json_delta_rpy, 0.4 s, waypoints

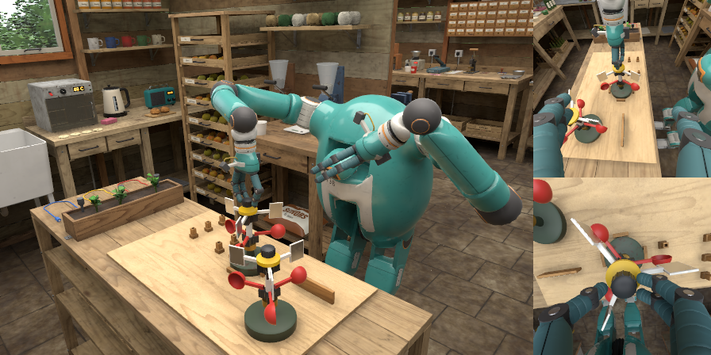R 463 -110 234, 1 2 -100, -12 -99 -2, 37, tips 0 -27 146, 12 27 147, -12 26 147. L 428 171 384, 7 -78 -62, -99 0 -11, 126, tips 0 75 145, 12 -74 147, -12 -74 147. Base. Camera 1182 685 715, -66 -66 -36, -70 72 -3

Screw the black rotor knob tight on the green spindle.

{"right": {"position": {"x": 0.1, "y": -1.5, "z": 0.2}, "rotation": {"roll": -0.9, "pitch": -0.5, "yaw": 40.6}, "grip": 0.30, "thumb": {"thumb_x": 0.0, "thumb_y": -0.1, "thumb_z": 0.0}, "index": {"index_x": 0.0, "index_y": 0.3, "index_z": -0.3}, "middle": {"middle_x": 0.0, "middle_y": 0.4, "middle_z": 0.1}}, "left": {"position": {"x": -0.1, "y": -0.3, "z": 0.2}, "rotation": {"roll": 0.0, "pitch": -0.1, "yaw": 0.0}}, "base": {"forward": 0.1, "left": 0.0, "turn_left": 0.0}}
